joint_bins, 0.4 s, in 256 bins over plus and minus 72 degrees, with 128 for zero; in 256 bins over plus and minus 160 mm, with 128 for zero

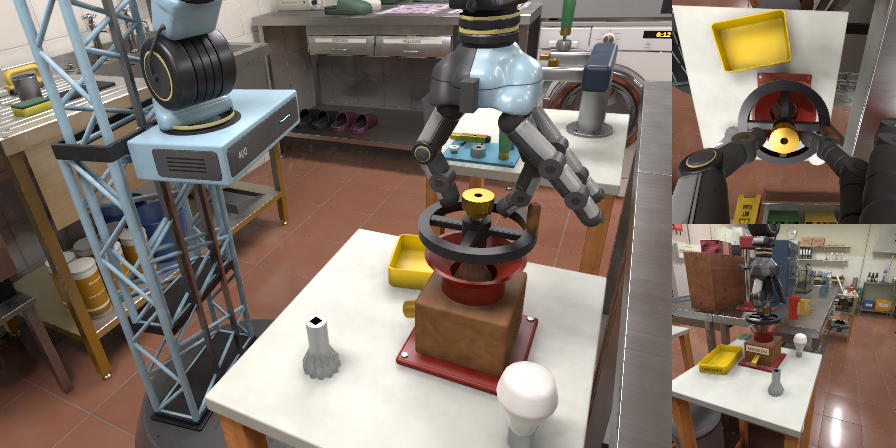R joints 25 23 -2 105 1 52 -16, 618 -278 1073, 0 0 -100, 98 -20 0, 45, tips 0 -35 176, 30 120 161, 0 33 178, -30 125 157. Torso joints 519. Camera 647 -838 1357, -31 81 -50, 95 31 -8

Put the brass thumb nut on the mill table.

117 129 114 128 135 128 190 74 128 128 128 128 127 129 128 128 128 128 128 128 128
